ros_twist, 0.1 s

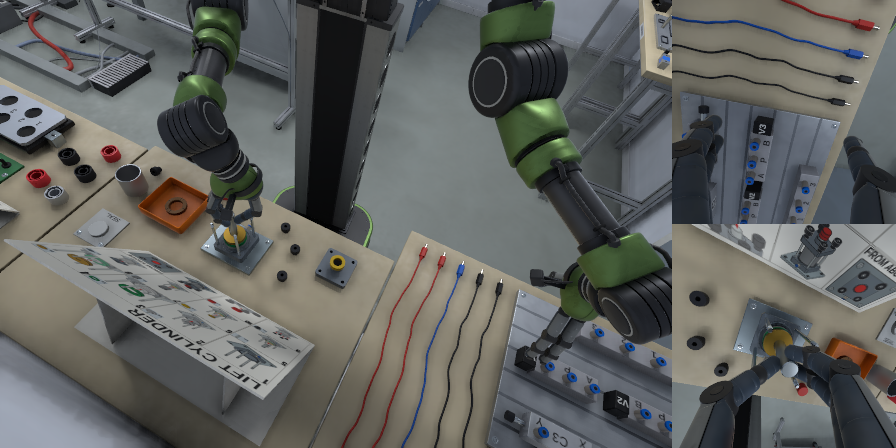R 470 -19 118, 7 -19 -98, 36 -91 20, 5, tips 0 -12 144, 12 9 146, -12 13 147. L 441 594 140, 0 0 -100, -100 0 0, 126, tips 0 75 145, 12 -74 147, -12 -74 147. Base. Camera 807 267 726, -56 -12 -82, -35 93 10

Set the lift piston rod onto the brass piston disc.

right_twist: {linear: {x: 0.007, y: -0.001, z: -0.007}, angular: {x: 0.00, y: 0.04, z: -2.20}}
right_gripper: {position: 0.000}
right_thumb: {thumb_x: 0.000, thumb_y: 0.000, thumb_z: 0.000}
right_index: {index_x: 0.000, index_y: 0.000, index_z: 0.000}
right_middle: {middle_x: 0.000, middle_y: 0.000, middle_z: 0.000}
left_twist: {linear: {x: 0.000, y: 0.000, z: 0.000}, angular: {x: 0.00, y: 0.00, z: 0.00}}
left_gripper: {position: 0.126}
left_thumb: {thumb_x: 0.000, thumb_y: 0.000, thumb_z: 0.000}
left_index: {index_x: 0.000, index_y: 0.000, index_z: 0.000}
left_middle: {middle_x: 0.000, middle_y: 0.000, middle_z: 0.000}
cmd_vel: {linear: {x: 0.000, y: 0.000}, angular: {z: 0.00}}
